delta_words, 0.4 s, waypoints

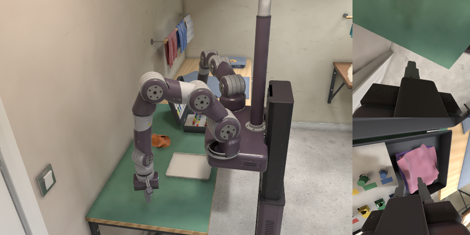R 135 960 1920, 9 92 39, 19 -40 90, 34. L -163 883 972, -1 100 9, 100 0 7, 0. Base. Camera 1040, -3 47 88, 100 6 0

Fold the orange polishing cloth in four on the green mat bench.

R left 4 up 51 near 17 tipnear 3 tipleft 1 L right 0 tipaway 0 open 1
